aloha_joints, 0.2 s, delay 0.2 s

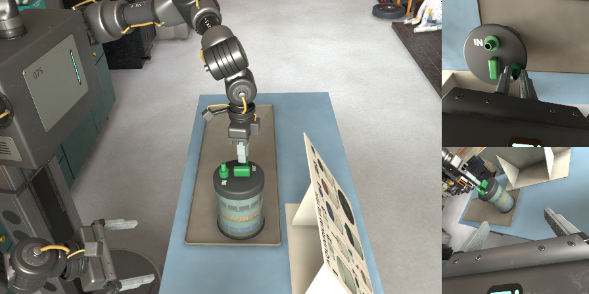R joints -8 66 12 131 -50 1 -83, 447 -322 239, 57 66 -49, 55 -75 -37, 110. L joints 105 0 -115 72 -71 22 -18, 588 45 217, 0 0 -100, 0 100 0, 19. Torso joints 781. Camera 779 -793 901, -23 76 -60, 97 24 -6
[1.840, -0.007, -2.000, 1.249, -1.240, 0.387, -0.311, 0.18, -0.136, 1.147, 0.217, 2.280, -0.864, 0.016, -1.452, 1.00, 0.781]

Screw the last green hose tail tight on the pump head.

[1.834, -0.004, -1.989, 1.248, -1.253, 0.377, 0.628, 0.18, -0.136, 1.146, 0.216, 2.279, -0.864, 0.015, -1.453, 1.00, 0.782]
